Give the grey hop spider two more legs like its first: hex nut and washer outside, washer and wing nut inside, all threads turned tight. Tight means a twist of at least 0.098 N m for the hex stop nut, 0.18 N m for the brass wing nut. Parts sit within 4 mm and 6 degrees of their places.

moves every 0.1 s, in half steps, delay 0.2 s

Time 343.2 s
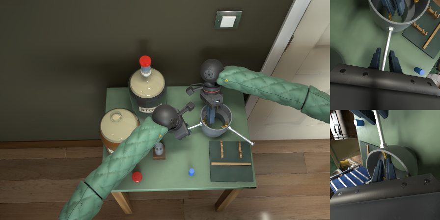C563 R548800388504581441469557576009e657743360 L524803381542589517538500407022e429749268

R522412512515456529500 L497434482498500507508
R527412515521438537500 L494420464494500516500
R530422518524424541500 L487416448490500524500
R531438520526416540500 L483414434488500529500e498444501
R531458520525416536500 L480420431488500529500e500446500
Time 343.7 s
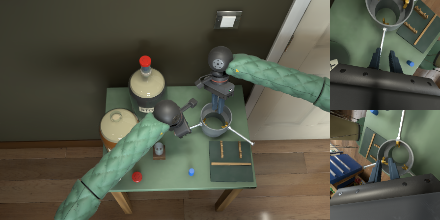C563 R553779392505589454431536563019e664732361 L523789376535593514538500407030e428743267

R531482520526414532500 L483434442490500524500e502452501
R531502522527410528500 L490452457491500519500e504470505
R531526520527410521500 L495474476
R529540521528412517500 L500488492497500505500
R526558517524418512500
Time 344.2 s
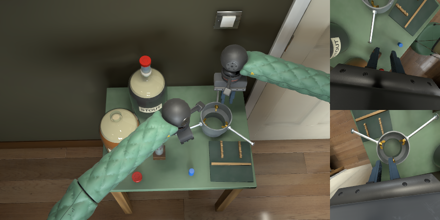C563 R560774397503598480400502496019e675729360 L519772362515599506538500407030e426730265

R523560514521434508500
R515554508514458504500
R509542504507476502500
R504524499502490501500
R503512497
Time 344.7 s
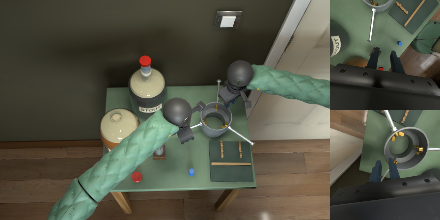C563 R565788402501600499419501442019e684734359 L518772362514599506538500407030e426729265

hold
hold
R502496499
hold
R502498499
R501502498
